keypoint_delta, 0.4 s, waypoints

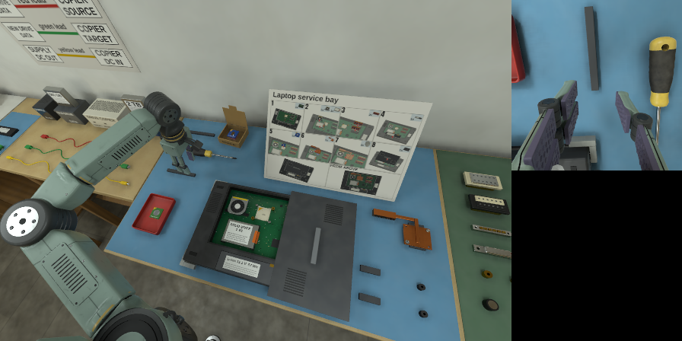R -314 620 460, -12 99 2, 35 2 94, 44. Base. Camera 1562, -10 83 55, 99 12 0

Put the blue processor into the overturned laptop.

R602493629497500504504500501 B500500500
